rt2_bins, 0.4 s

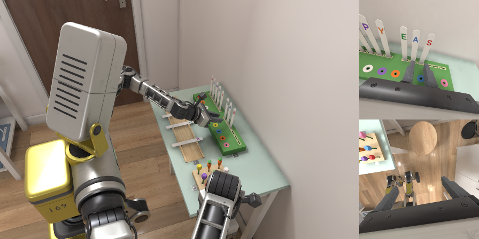R 298 -286 261, 0 0 -100, 0 -100 0, 110. L 584 198 103, 88 -6 -48, -7 -100 0, 23. Base. Camera 114 -502 947, 26 64 -72, 93 -37 1

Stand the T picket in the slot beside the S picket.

0 128 128 128 128 128 128 0 97 152 123 134 205 129 202 128 128 128
